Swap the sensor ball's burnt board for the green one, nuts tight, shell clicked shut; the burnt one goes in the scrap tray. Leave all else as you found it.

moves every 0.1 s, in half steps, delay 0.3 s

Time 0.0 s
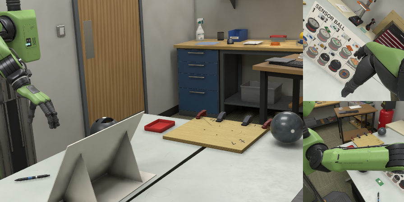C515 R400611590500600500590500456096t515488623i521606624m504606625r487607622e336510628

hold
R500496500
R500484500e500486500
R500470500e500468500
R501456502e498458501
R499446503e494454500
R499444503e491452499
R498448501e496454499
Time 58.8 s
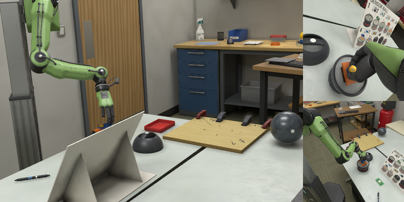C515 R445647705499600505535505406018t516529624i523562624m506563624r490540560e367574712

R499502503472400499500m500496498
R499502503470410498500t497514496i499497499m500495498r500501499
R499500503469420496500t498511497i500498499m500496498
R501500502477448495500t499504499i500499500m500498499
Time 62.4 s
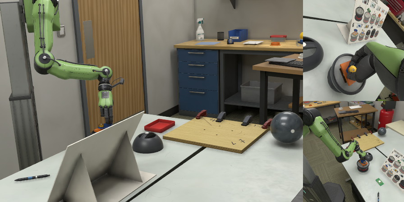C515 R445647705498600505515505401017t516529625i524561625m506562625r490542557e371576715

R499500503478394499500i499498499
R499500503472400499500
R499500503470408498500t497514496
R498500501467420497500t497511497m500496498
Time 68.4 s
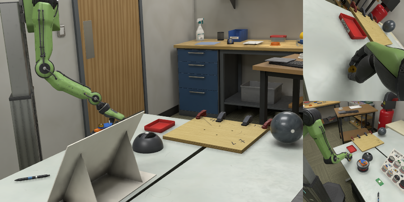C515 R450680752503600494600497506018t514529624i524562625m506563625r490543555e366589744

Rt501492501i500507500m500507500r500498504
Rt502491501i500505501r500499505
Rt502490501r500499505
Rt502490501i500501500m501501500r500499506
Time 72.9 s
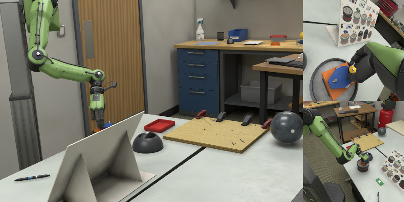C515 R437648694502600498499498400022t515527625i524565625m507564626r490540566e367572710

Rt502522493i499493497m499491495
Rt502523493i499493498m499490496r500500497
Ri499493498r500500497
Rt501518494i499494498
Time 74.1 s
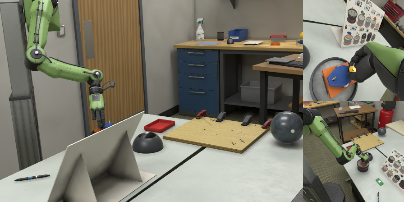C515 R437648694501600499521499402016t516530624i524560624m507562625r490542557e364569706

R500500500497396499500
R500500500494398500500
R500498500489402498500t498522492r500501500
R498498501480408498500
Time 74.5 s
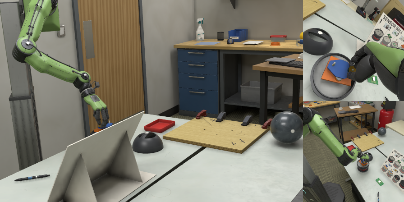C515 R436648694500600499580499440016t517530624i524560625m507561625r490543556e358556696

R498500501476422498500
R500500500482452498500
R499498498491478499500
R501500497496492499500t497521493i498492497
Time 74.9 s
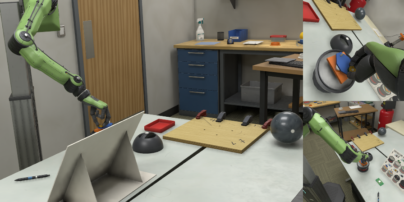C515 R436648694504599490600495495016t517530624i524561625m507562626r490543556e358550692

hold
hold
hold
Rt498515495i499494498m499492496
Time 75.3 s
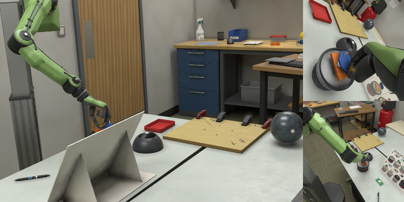C515 R436648694507599484599495512016t517531624i524561625m507562626r490543556e357549691

Rt499505499i500498500m500497499
Rt500499500i500501500m500501500
Rt500498500i500502500m500502500
Rt500497500i500503500m500503500
Rt499497500i500504500m500504500
Rt498495499i500506500m500506499r500498504
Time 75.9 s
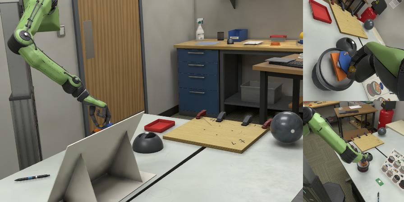C515 R436648694507598484599495512019t517529624i524562625m507564626r490543556e357549691

Rt498496500r500497506
R501498502t499498500r500497507
Rr500499505
R500500500503506501500t500501500r500500504
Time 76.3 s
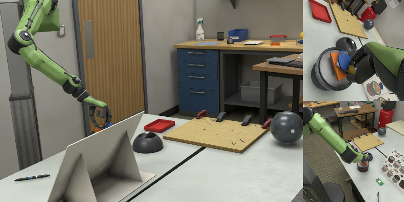C515 R436648694507598484599495512030t516524624i524569625m507570625r490541559e358549691

R501500497513530502500m500499500
R503500497524560502500
R503500497524580502500
R501500497518590502500
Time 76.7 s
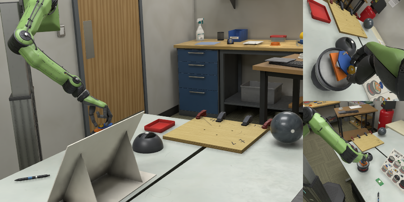C515 R436648694506599486600495508032t515523624i524570625m507571625r490540565e358549691

R502498499509598501500
R500498500503604501500
R501498502500608500500
R503500501499608498500
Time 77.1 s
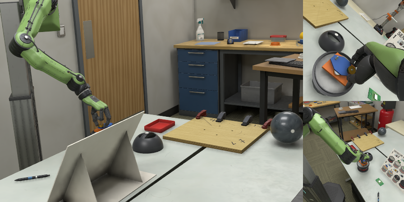C515 R436648693501600499586499449031t516524624i524570625m507570625r490540566e357553693

R503500501497608497500
R500498500495606493500t500504500i500497500m500496500
R498498501492602490500m500495500
R498498501489594487500t499504500i500497500m500495500
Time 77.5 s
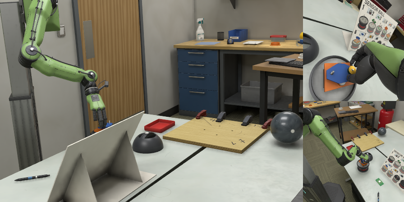C515 R436648694502600500524499403031t515524624i524570625m507570625r490540566e361567704

R499498503486586486500t499504500i500497500m500495500
R499498503484574484500i500497500
R499500503488548489500t500499500i500497501m499500500
R498500501495516498500i500496500m500500499
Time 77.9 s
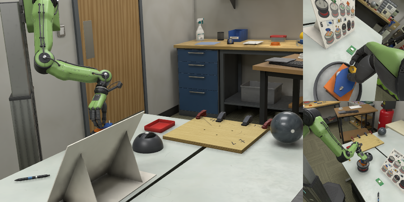C515 R437648694507599490453495412023t515527624i524566625m507565625r490540566e374577715

R499500498506474506500t501505499i500499500m500495498
R501500496514440514500t501511498i499498499m500493498r500500497
R500498494517418517500
R502498495514406516500t500508498r500500497
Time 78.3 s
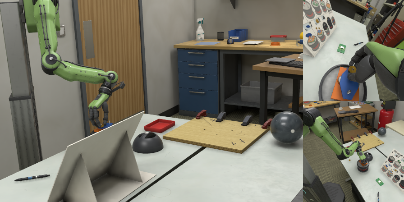C515 R436647694509598482432493427021t515528624i524563625m506565626r490540566e380579720

R501500496509398514500t499510497r500500497
R501500497505392509500t499511497m500495498
R501500497504388505500t499513496i500498499m500495498r500500497
R499500498501386502500t499515496m500495498r500501497
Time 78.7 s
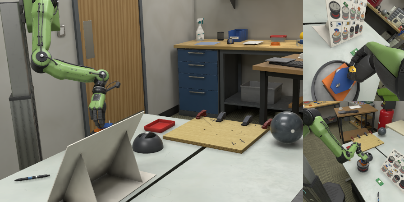C515 R437648694502600497497497400018t516529624i523562625m506562625r490540562e367573710

R499500498500386500500
R499500498497390499500r500501498
R500500500491394499500t498514496r500501498
R500500500484400497500t498515496
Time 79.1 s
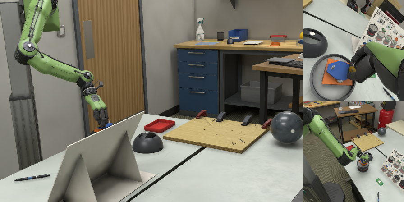C515 R437648694500600499571499430017t517529625i523561624m506562625r490541558e358558697

R500500500476410498500m499494498r500501499
R498500501471424497500t498511497i500499500m500496498
R500500500480452497500t499503499i500499500m500498499
R501500497493482498500t500499500i500501500m500500499r500499501
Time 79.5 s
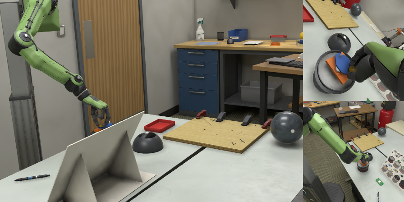C515 R436648694503600492599496488017t517530624i523562624m507562625r490542556e357551692

R504500494511524500500t500497500i500502500m500501500
R504500492525560504500t499497500i500503500m500503500
R504500494529582503500t499496500i500504500m500504500
R503500497522594503500t499497500m500506500r500499504
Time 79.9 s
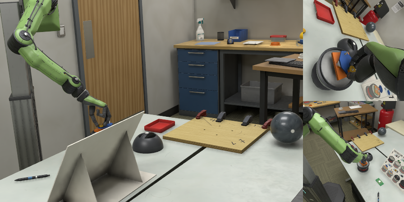C515 R436648694507599485599495510021t517528625i524564625m506563625r490542557e358549691

R502498499513602502500t499498500i500503501r500499505
R503498501506608500500t499499500i500502501r500499506
R503498501502612499500r500499505
R502500499500612500500i500501500
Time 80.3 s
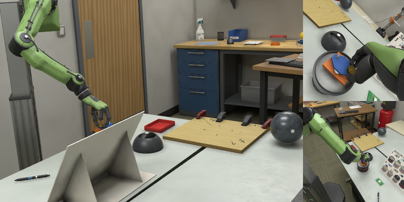C515 R436648693501600499589499454028t516524625i524567625m506569625r490541559e358552693

R500500500497612497500r500500502
R501498502496610495500t499505500i500495500m500495500
R499498503492604490500t499506500
R499498503489598487500i500494500m500494500
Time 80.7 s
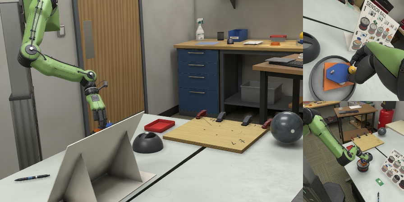C515 R436648693502600499517499401031t516524625i524569626m506570625r490540565e364569707

R498498501486588486500t500505500i500496500m500495500
R499500503484576484500t501505499i500497499m500498499
R499500503488550489500t502510497i499496498m500496498r500500497
R499500498495516498500t503514496i499494498m499493497
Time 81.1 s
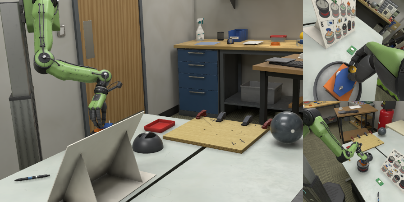C515 R436648694507599490454495411021t514528625i524564626m506565626r490540566e373576715

R499498496506474506500t502510497i499495498m499494497r500500497
R498498494514440514500t502507498i499497499r500500497
R500498494514418516500m500496498
R501498496514408516500t500510497i500497499r500500497
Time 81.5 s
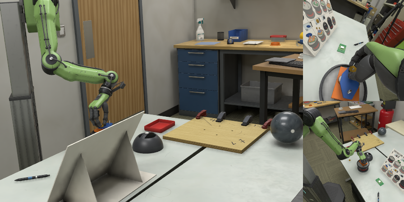C515 R437648694509598482432493427017t514531624i524562625m506564625r490540563e381579720

R501500497509398514500t500513496i500497499r500501497
R501500497506392511500t499514496i500496499m500497499
R501498497502386506500r500501498
R499500498501384502500r500501498
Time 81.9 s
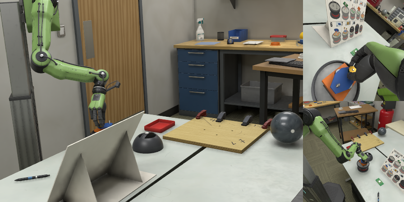C515 R437647694503600496486497401018t516529624i523562625m506563624r490540560e371575713

R499500498500386500500
R499500498497388499500t498515495i499498499r500501499
R499500498491394499500r500501499
R498500501485400499500
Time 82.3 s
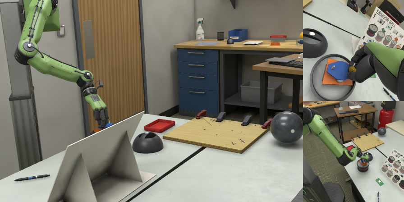C515 R437647694500600500564500423017t516529624i524561624m506562624r490542557e359562700

R498500501476410498500t497514496
R500500500471422495500t498510497m500498499
R500500500480450497500t499503500i500499500m500499500
R501500497490478497500t500499500i500501500m500501500
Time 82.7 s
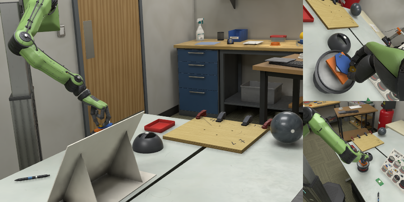C515 R436648694503600492599496488017t516530624i523562624m506563624r490543556e357551692

Rt500498500i500502500m500502500
R503500497498498501500t500497500i500503500m500503500
R502498499t500497500i500503500m500504500
hold
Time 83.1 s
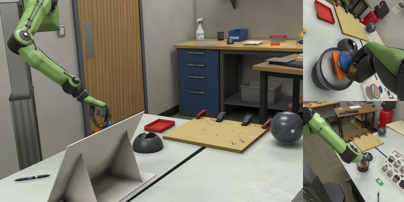C515 R436648694509598482598494519020t517528624i523563625m506564625r490543555e357549691

R500500500503504501500
R502500499515532501500t499499500i500502500m500501500r500498504
R504500499527562503500i500502501r500499505
R504500499529582503500i500503501m500501501r500500506
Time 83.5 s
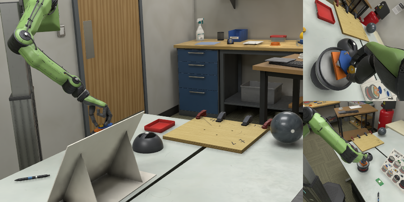C515 R436647694509598482598495518027t517525624i523566624m506568625r490543555e358549691

R501500497522592503500m500501501r500499506
R502498499513602502500t499500500
R502498499506608500500m500501500r500499503
R502500499502610499500r500500502
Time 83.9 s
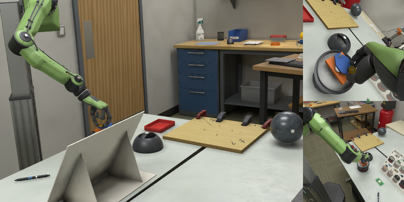C515 R436648694502600496596497472029t516524624i523569625m506569625r490542561e358551692

R502500499498612501500
R501498502497612499500
R501498502495610493500t500504500i500496500m500495500
R498498501492606490500t500505500i500495500
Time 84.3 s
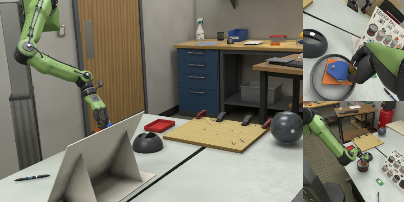C515 R436648694501600500547500412030t515524624i523569625m506570626r490541566e359562700

R498498501489600487500t500505500i500495500m500495500
R499498503486588486500t500504500i500495500m500495500
R499500503484576484500t500501500i500499500m500499500
R499500503488550489500t500506498i500497499m500497498r500500499
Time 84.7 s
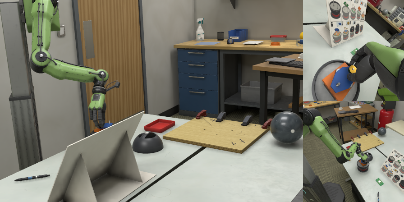C515 R436648694506600492461495408022t515528624i523565626m506566626r490541566e374577715

R498500501495516498500t501511497i499495498m500494497r500500497
R499498498506474506500
R501498496514440514500t501507498i499496499m500495498r500500497
R501498496516418516500t500508498i500495499m500495498r500500497
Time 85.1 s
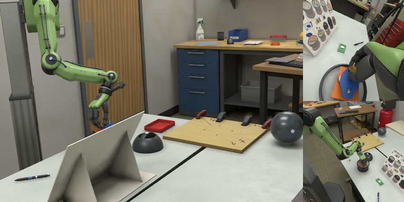C515 R437648694509598481430493429019t515531624i524564625m506565626r490541565e380579720

R501498496514406516500i500496499
R501498497509398514500t500510498r500500497
R501500497506392511500t500512497i499496499m500495499
R502500499504388505500t500514496r500501497
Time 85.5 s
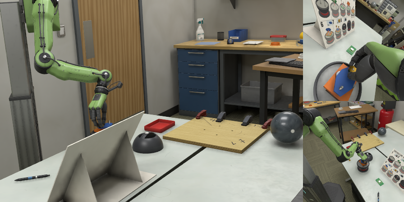C515 R436648694505600494469496405018t516530624i524562625m506564625r490541561e374577715

R500500500503386501500t500515495r500501497
R500500500500388500500m500496498
R500500500497390499500r500501498
R500500500493394498500t499514496
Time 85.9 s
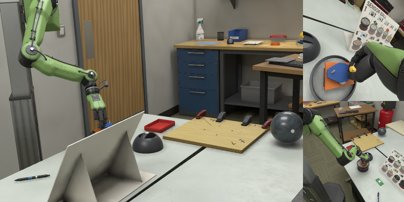C515 R437647694500600499546500411017t516530624i523561625m506563625r490541558e361566704

R500500500486400496500r500501499
R501500502476410498500
R499500503471424495500t499511497i500497499m500497499
R501500502480450497500t500504499i500499500m500499500
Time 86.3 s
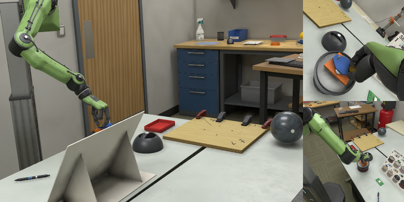C515 R436647694502600494598496480017t516530624i523561625m506563625r490543556e357551692

R502500499493482498500t500499500i500501500m500501500
R505500496511524500500t500498500i500502500m500502500
R506500494525560504500t500497500i500504500m500503500
R504500494529584503500t500496500i500505500m500504500
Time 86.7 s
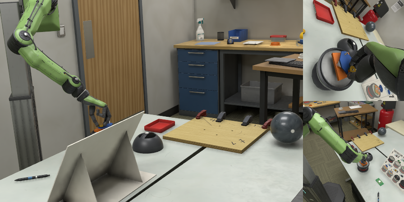C515 R436647694509598482598494518018t516529624i524562625m506563625r490543555e357549691

R503500497522594503500t499496500i500505500m500504500r500498505
R502498499513602502500t499498500i500504500m500503500r500497506
R500498500506606500500m500502500r500497507
R502500499502610499500r500499506
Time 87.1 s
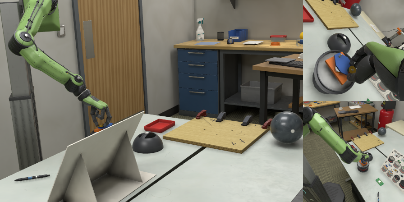C515 R437648694502600496596497471027t516525624i524566625m506567625r490543555e358551692

R502500499500614500500
R501498502497612499500
R501498502496610495500t500505500i500497500m500496500r500501501
R498498501492606490500t500506500i500496500m500495500
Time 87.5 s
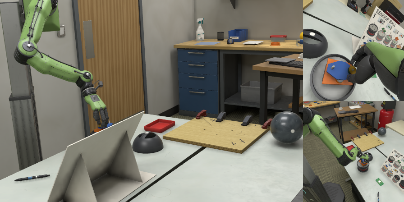C515 R437648694501600500547500412031t515523624i524569625m506570625r490540564e359562700

R498498501489600487500i500496500m500495500r500500501
R498500501486588486500t500505500i500496500m500498500
R499500503484576484500i500496500m500501500
R499500503488550489500t500502499i499500500m500498499
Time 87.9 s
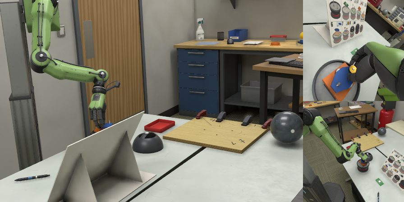C515 R437647694505600494469496405023t515528624i524566625m506566626r490540566e370575713

R498500501495516498500t501506498i499498499m500494498r500500498
R499498496506474506500t502510497i499496498m500491497r500500497
R501498496514440514500t501507498i500496499m500493498r500500497
R501498496516418516500t500508498r500500497
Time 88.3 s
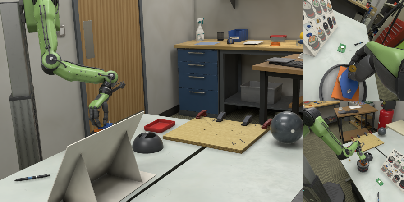C515 R437648694509598481430493429020t515531624i523565625m506566626r490540566e380579720

R502498495514406516500t499510497i500497499r500500497
R501498497509398514500t499511497r500500497
R502500499505392509500t500513496i500497499m499494498r500500497
R502500499504388505500t500514496r500501497
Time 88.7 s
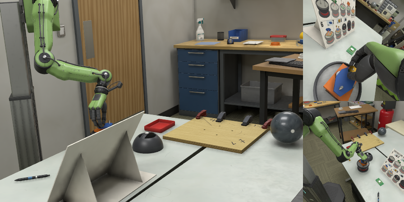C515 R436647694505600494469496405018t516530624i523563625m507563625r490540562e374577715

R500500500501386502500r500501497
R500500500500388500500
R500500500497390499500t498514496r500501498
R502500499493394498500
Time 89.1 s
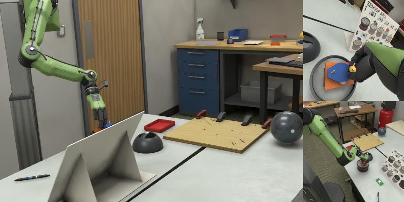C515 R436647694500600499556500417017t517530624i524562624m506562625r490541558e359563701

R500500500486400496500r500502499
R501500502476410498500
R501500502471424495500t498510497i499498500m500497498
R501500502480450497500t499503499i500499500m500499499r500499500
